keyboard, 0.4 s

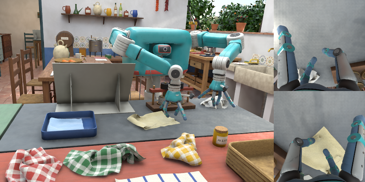R 193 415 1102, 0 100 0, -85 0 -52, 34, tips 0 -24 123, 96 0 109, 0 24 124, -91 0 113. L 433 370 1175, 1 100 0, -65 1 -76, 24, tips 0 19 123, 93 0 112, 0 -19 123, -96 0 108. Base. Camera 452, 1 26 96, 100 -4 0

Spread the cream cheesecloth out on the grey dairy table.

R> a5 f2 x3 middle 0 -1 0 ring 0 0 -1
